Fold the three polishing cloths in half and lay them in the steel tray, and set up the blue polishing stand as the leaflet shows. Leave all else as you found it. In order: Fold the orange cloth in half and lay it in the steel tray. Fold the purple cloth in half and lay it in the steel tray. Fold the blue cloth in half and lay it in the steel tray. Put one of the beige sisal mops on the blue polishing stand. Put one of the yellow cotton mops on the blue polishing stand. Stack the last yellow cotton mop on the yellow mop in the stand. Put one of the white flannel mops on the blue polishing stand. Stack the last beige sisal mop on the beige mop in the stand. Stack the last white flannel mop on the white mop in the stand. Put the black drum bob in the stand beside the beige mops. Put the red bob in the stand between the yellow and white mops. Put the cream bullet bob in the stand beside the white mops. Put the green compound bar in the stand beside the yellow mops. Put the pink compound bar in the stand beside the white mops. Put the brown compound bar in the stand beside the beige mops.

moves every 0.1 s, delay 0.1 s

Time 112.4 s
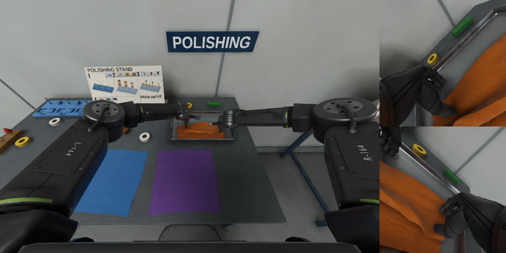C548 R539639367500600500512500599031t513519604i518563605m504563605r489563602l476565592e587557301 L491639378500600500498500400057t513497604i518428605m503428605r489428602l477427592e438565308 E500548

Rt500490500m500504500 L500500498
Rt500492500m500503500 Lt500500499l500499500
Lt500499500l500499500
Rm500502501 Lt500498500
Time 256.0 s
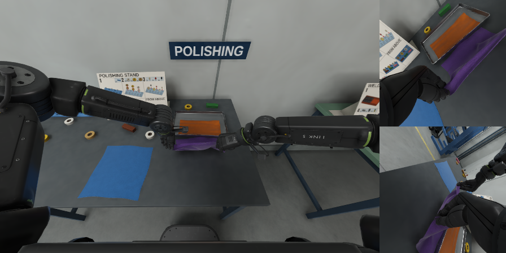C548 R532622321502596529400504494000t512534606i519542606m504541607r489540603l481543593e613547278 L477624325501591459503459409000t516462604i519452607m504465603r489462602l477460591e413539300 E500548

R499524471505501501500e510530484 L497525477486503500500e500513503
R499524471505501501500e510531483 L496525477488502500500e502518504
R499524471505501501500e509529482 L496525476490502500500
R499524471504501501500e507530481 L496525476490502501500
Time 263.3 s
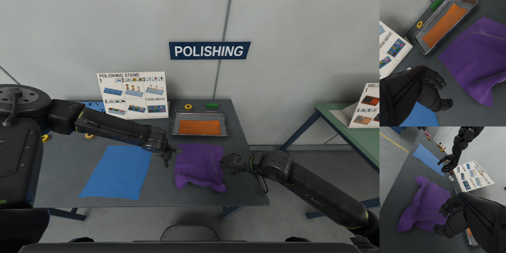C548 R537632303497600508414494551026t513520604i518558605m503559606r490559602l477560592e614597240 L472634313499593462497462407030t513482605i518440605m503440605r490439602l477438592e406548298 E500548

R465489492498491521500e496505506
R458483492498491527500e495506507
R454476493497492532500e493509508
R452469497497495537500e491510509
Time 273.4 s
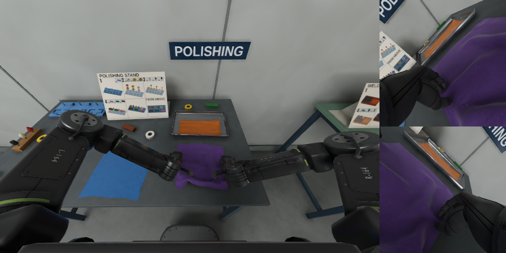C548 R538656318500600502507498600014t513525604i518550605m503554605r490548602l477550592e600572289 L483656322500600503493503400019t513477605i518445605m503445606r490445602l476444592e420570304 E500548

R500502503i500496499 L500503503t500496500i500504500m500505500r500505500l501506500
R500502504t501508498r500499500 L500503504t500499499i500504500m500505500r500505500l500506500
R500501504t501505499i500498500m500498500r500498500l500499500 L499503505t500498499i500504500m500505500r500505500l500505500
L499503505i500504500m500505500r500505500l500506500
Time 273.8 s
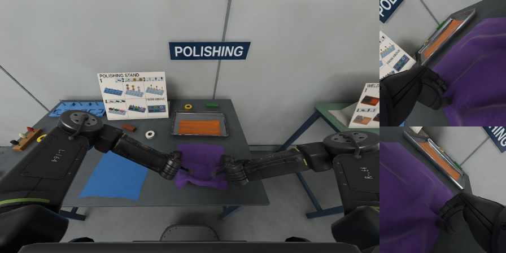C548 R538657319501600502507498600004t513531603i518546604m504550604r490547602l477549592e600572290 L484656323500600502493502400015t512479605i518450605m503452605r490451602l477452592e420570304 E500548

Rt501505499i500498500l500498500 L499503504t500497500i500504500m500505500r500505500l500506500
Rm500499500r500498500 L499503503i500504500m500505500r500505500l500506500
Ri500497499l500498500 Li500505500m500505500r500505500
Rt500506498 Li500505500m500505500r500505500
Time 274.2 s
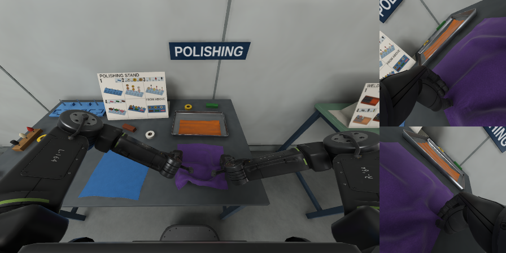C548 R538657319500600502507498600003t513531603i518545604m504549604r490545602l477547592e600572290 L484656324499600502493502400014t512482605i518455605m503458605r490457602l476458592e420570304 E500548

Rr500499500 Li500505499r500504500
Li500505498l500501500
Lt501488498i500502499m500502499
Lt501483497i500502500m500502499
Lt501481496i499503499m500502498
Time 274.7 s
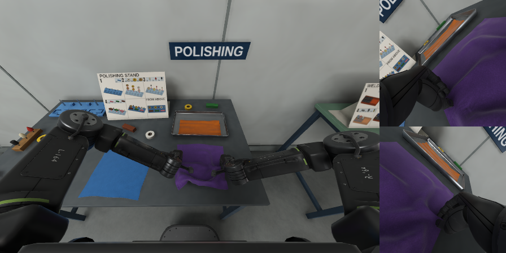C548 R538657319500600502507498600002t513531603i518545604m504548604r490544602l477546592e600572290 L484656324499600502493502400009t512483605i518461604m503462605r490461602l476460592e420570304 E500548

hold
Lt501485496i500503499m500502499
Li500503499
hold
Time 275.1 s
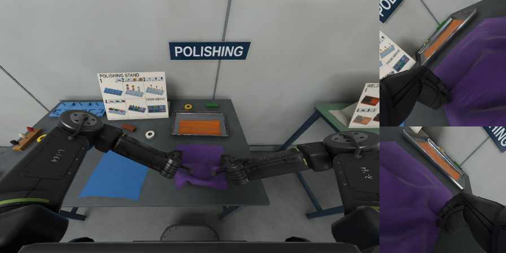C548 R538657319500600502507498600002t513531603i518545604m504548604r490544602l477546592e600572290 L484656324499600502493502400001t512476605i517462604m503463604r490462602l476460592e420570304 E500548

L499503501t501486497
Li500504499
hold
Lt501485496i499504498
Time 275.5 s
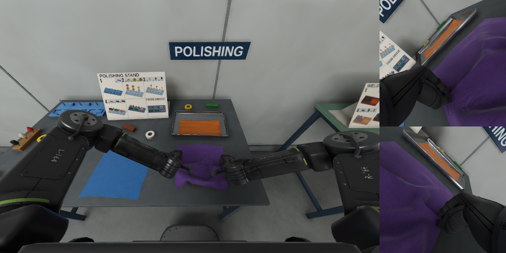C548 R538657319500600502507498600002t513532603i518545604m504548604r490544602l477546592e600572290 L484656324500600502493502400000t513475605i518462604m503464604r490462602l476460592e420570304 E500548

Li499504498
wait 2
R500499500t501507498m500499500 L499502498t501484495i499505498m501502499
R500498499i500497499 L499500496
L499500495
Rt500506498i499496499m500499500r500499500l500499500
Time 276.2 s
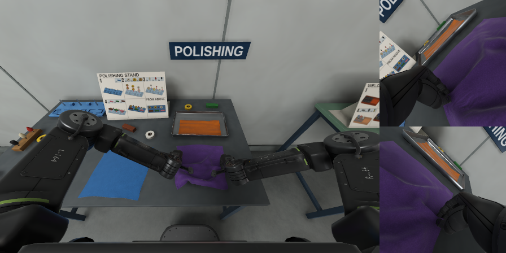C548 R538656319500600502507498600001t513533603i518545604m504548604r490544602l477546592e600572289 L483656323499600503493502400000t512475605i517462604m504463605r490462602l476460592e420570303 E500548

hold
Rt501506498
Rt501507498
Ri500495499m500499500l500499500
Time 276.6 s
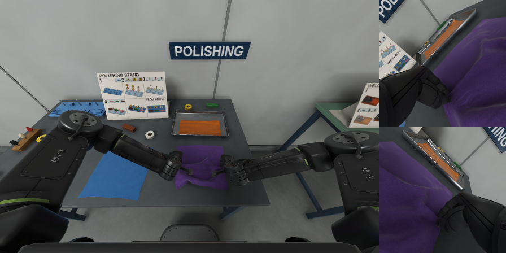C548 R538656318501600502507498600000t513533603i517545605m504547604r490543602l477545592e600572289 L483656322499600503493503400000t512474605i517462604m504463605r490462602l476460592e420570303 E500548

Rm500498500r500499500
hold
Rt501508498i500494498l500499500
R500499499m500498499r500499500 L500499499
R500496499l500499500 L500496499
R500492499t501509497i499493498m500497499r500498500l500498500 L499492499
R500486500 L499487500
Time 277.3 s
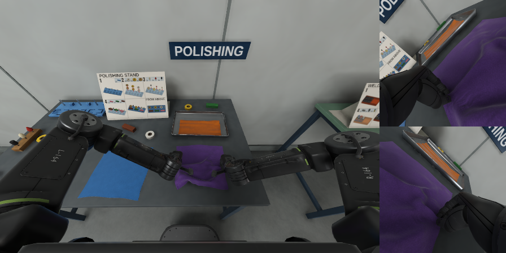C548 R538656318501600502507498600000t513534603i518545605m503547605r490541602l477543592e601572289 L483656322499600503493503400000t512474605i517462604m504463605r490462602l476460592e420570303 E500548

R500482502 L499483501e498486502
R500480504m500497499 L499481503
R500480506i500493497e503486501 L498480505
R501481508e502486501 L498480507
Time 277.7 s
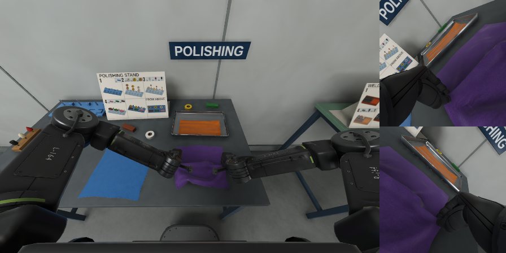C548 R539650319500600502507498600000t512534604i517544606m503545604r490540602l477542592e602569288 L483651323499600503493503400000t512474605i517462604m504463605r490462602l476460592e418566304 E500548

R501481509r500499500e502485501 L498481507
R500485507 L499485506
R500489505 L499489504
R500494502
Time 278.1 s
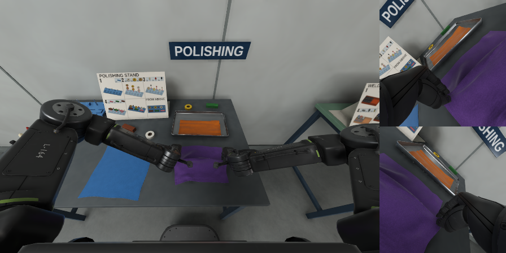C548 R539644322501600502507498600000t512534604i518544605m503545604r490539602l477542592e603564288 L483645325499600503493503400000t512474605i517462604m504463605r490462602l476460592e417561303 E500548

L499497500
hold
R499499499
hold
R499498499 L500498499
R499490500501499500500 L500490500501499500500
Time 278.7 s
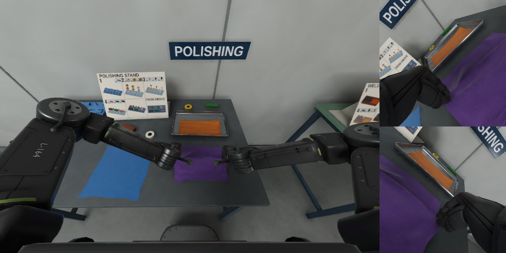C548 R539643323500600502507498600000t512534604i518544605m503545604r490539602l477542592e603563288 L483643326499600503493503400000t512474605i517462604m504463605r490462602l476460592e416560303 E500548

R500480502502498500500 L500480501
R500467504503498500500 L500467503502498499500
R500458507504497500500e508477494 L499458505503497499500e494474498
R499454513504497500500 L499454510505497499500e494472497
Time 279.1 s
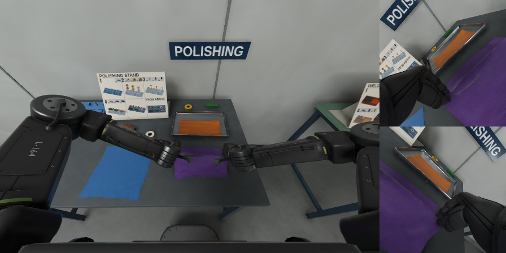C548 R539637324500600504505496600000t512534603i518544605m503545604r490539602l477542592e605561287 L483637327500600504494504400000t512474605i517462604m504463605r490462602l476460592e415557303 E500548

R500455519505498500500 L500455516506498499500e498472497
R500459527506499500500 L501459524506498500500
R501463532507500500500 L501464530506499500500
R501470538507500499500 L501470536506500500500
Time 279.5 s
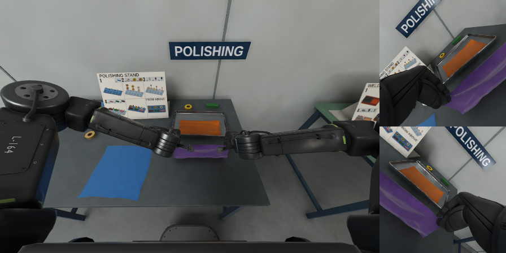C548 R539622330500600510503490600000t512534603i518544605m503545604r490539602l477542592e607552285 L483622332500599510497510401000t512474605i517462604m504463605r490462602l476460592e414547302 E500548

R501476542506500499500 L501476541507500500500e501488499
R501483545507500499500e491493509 L501483544508500499500e507494502
R501489547509500500500e489496511 L501489546509500499500
R501494548509500500500e487500513 L501494547509500499500
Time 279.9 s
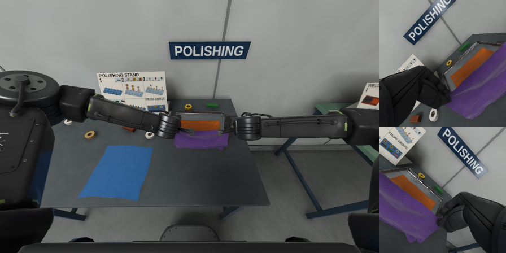C548 R539613345501599517502483599000t512534603i518544605m503545604r490539602l477542592e605548287 L483613346500598517498517402000t512474605i517462604m504463605r490462602l476460592e414542302 E500548

R501497548509500500500e486503514 L501497548508500500500
R501499548508500500500e484504515 L501499549508500500500
R502500548508500500500 L501500549508500500500
R501501548508500500500 L501501548509500500500
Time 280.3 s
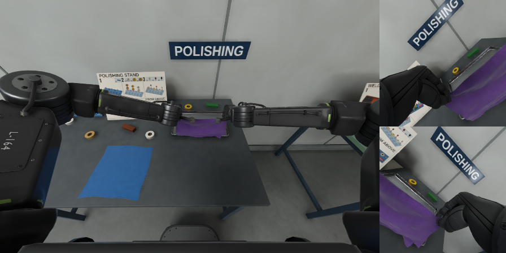C548 R540611362501597526502474596000t512534603i518544605m503545605r490539602l477542592e600548291 L484611364501597526498526404000t512474605i517462604m504463605r490462602l476460592e418544303 E500548

R501500548509500499500 L501500548509500499500e518514507
R501501548510500499500 L501502548509500499500e520517507
R502504548510500500500 L501503548509500499500e525518508
R502507548509500500500 L501506547509500500500e527521507
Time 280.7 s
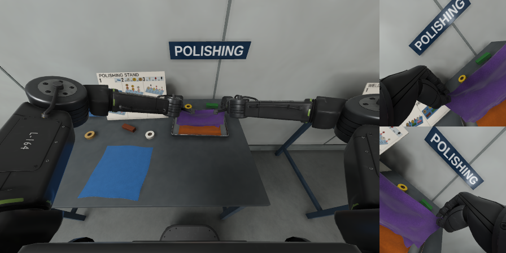C548 R540611380501594535502465594000t512534603i518544605m503545605r490539602l477542592e594551296 L484612381501594535498535406000t512474605i517462604m504463605r490462602l477460592e424548306 E500548

R502508547508500500500 L501507547509500500500
R501508543508500500500 L501508543509500500500
R501508538508500499500 L501509538508500499500
R501507530507500499500 L501507529507500500500
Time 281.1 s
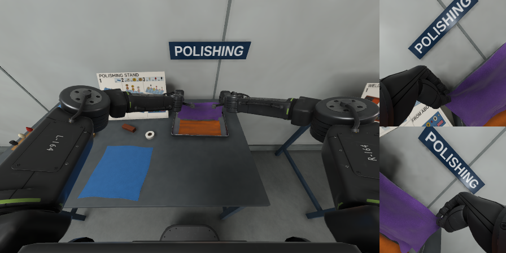C548 R541614397501590543502457590000t512534603i518544605m503545605r490539602l477542592e585557301 L484614398501590544498544410000t512474605i517462604m504463605r490462602l477460592e433556308 E500548

R500505522506500500500 L501506522506500500500
R500503512 L500503512
hold
hold
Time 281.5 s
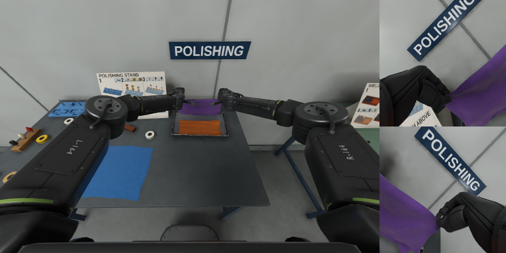C548 R541616406501587549502451587000t512534603i518544605m503545605r490539602l477542592e579562304 L485616408501587549498549413000t512474605i517462604m504463605r490462602l477460592e441562308 E500548

hold
hold
hold
hold
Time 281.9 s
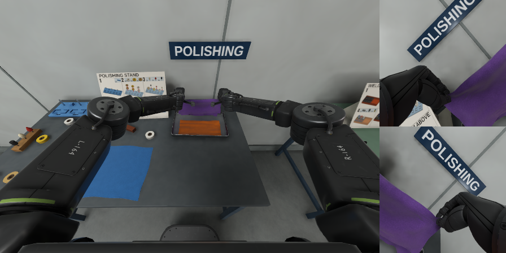C548 R541616407501587550502450587000t512534603i518544605m503545605r490539602l477542592e578563304 L485616408501587550498550413000t512474605i517462604m504463605r490462602l477460592e442563308 E500548

hold
hold
hold
R499503503e489503505 L499502502
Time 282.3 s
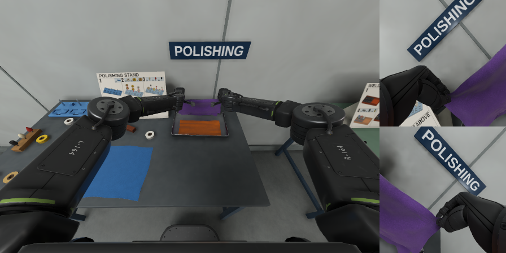C548 R541616407501587550502450587000t512534603i518544605m503545605r490539602l477542592e578563304 L485616408501587550498550413000t512474605i517462604m504463605r490462602l477460592e442563308 E500548

R498507507e484505505 L498506506
R497514509 L498513507
R498519507 L498519505
R498522498 L498522496
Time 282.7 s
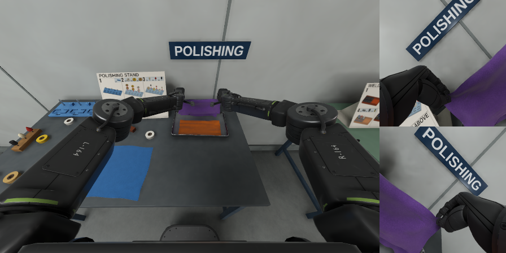C548 R540618409501587550502450587000t512534603i518544605m503545605r490539602l477542592e575564305 L485618410501587550498550413000t512474605i517462604m504463605r490462602l477460592e445565308 E500548

R499522489 L498523487e500512498
R499521481 L498522481e492508498
R499520478 L498522478e490507498
R498520477 L498521477
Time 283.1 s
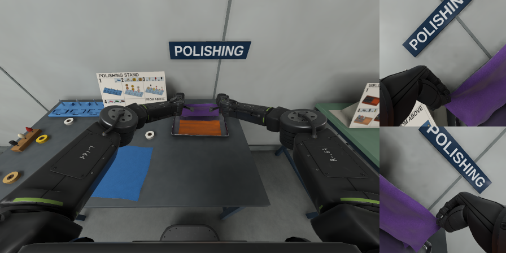C548 R540627407501587550502450587000t512534603i518544605m503545605r490539602l477542592e574569304 L484626408501587550498550413000t512474605i517462604m504463605r490462602l477460592e445569307 E500548

R499521477 L498521477
R499520476 L498520476
R499520476e508510494 L498520476
R498519476e507509494 L499520476
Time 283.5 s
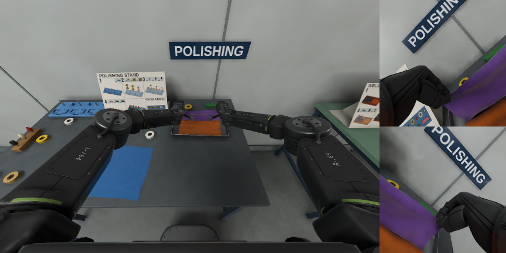C548 R540634399501587550502450587000t512534603i518544605m503545605r490539602l477542592e579573302 L484634401501587550498550414000t512474605i517462604m504463605r490462602l477460592e440572306 E500548

R499520476e506510494 L499519476e488516494
R499519475e507512493 L499519476
R499519475e507511493 L498518476
R499517474e507510493 L498518475
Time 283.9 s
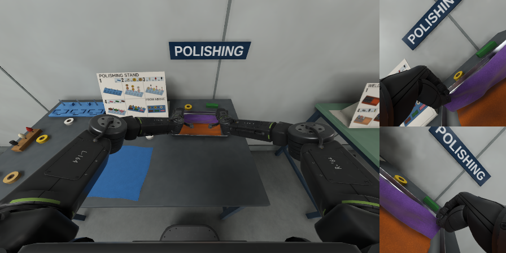C548 R540641392501587550502450587000t512534603i518544605m503545605r490539602l477542592e582577300 L484641393501587550498550413000t512474605i517462604m504463605r490462602l477460592e435576305 E500548

R498517475 L498517475
R499515476 L498516476
R499513478 L498513479
R499510482 L499510483
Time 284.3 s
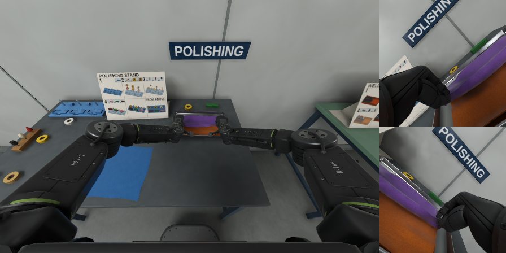C548 R539647383501587550502450587000t512534603i518544605m503545605r490539602l477542592e585580297 L483647384501587550498550413000t512474605i517462604m504463605r490462602l477460592e432580303 E500548

R499507486 L500508486
R499504491
hold
L499500498
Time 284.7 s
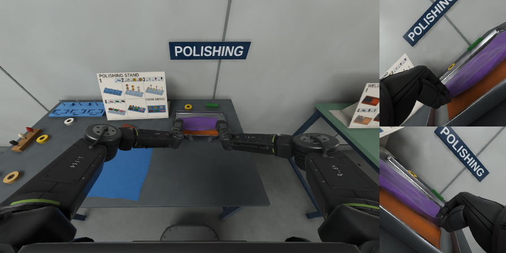C548 R539650378501587550502450587000t512534603i518544605m503545605r490539602l477542592e587582295 L483651380501587550498550413000t512474605i517462604m504463605r490462602l477460592e430582302 E500548

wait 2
Rt501508497i499495498m500499499r500502500l500501500 Lt502486496i500504498m500501499r500499500l500498500
Rt501500499i499501499m500504500r500507500l499505500 Lt501493498i501495501m500493500r499494500l499493500
Rt501492501i499509500m500509501r499517502l499512500 Lt501500500i501487502m500488501r499485500l499487500
Rt501489501i500511500m500510501r500512500l500515500 Lt500503500i501485502m500486501r499484500l500487500
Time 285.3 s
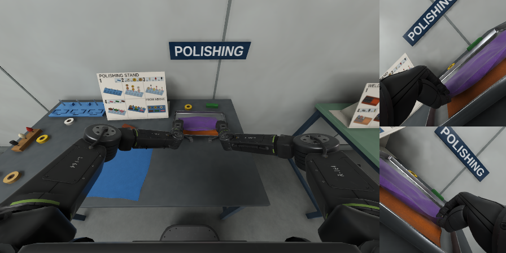C548 R539651378501587550502450587000t512534603i518545605m503546604r490541602l477543592e587582295 L483651380501587550498550413000t512474605i517462604m503461605r490460602l476458592e430582302 E500548

Rt500489501i500510500l500510500 Lt500505500i500485500m500489500r500489500
Rt500494501i500505500r500504499l501506499 Li500491499m500492499r501495500l500494500
Rt500498500i500501500 Li500496500m500496500r501498500l501496500
Li500499500
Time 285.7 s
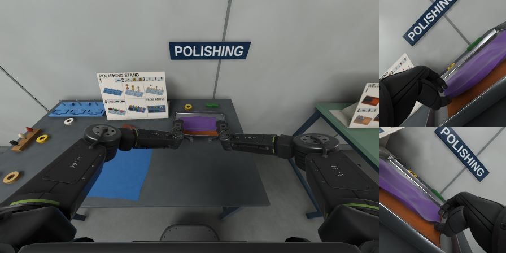C548 R539651378501587550502450587020t513523604i518556605m503555605r489554602l476557592e587582295 L483651380501587550498550413018t512477604i517445605m503446605r489445602l476445592e430582302 E500548

Rr500501500
hold
R500497498499500500500 L499497498499500500500
R501493497497500500500 L498493497496500500500
R501488495494500500500 L497487494494500500500
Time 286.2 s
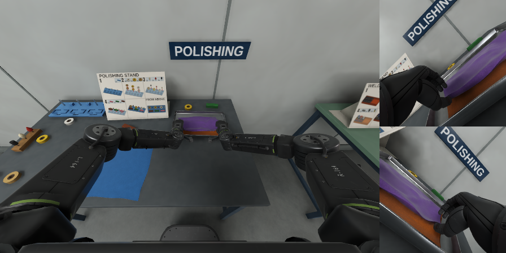C548 R539650378501587549502451587020t513523604i518555605m503556605r489556602l477558591e587582295 L483651379501587550498550413020t513477604i517444605m503444605r490444602l477443592e430582302 E500548

R502485493492500500500 L496483491492500500500
R502483491490500500500e508478504 L495481488491500500500e487477504
R502483491490500500500 L494480487490500500500
R502484492490500500500 L494481486490500500500
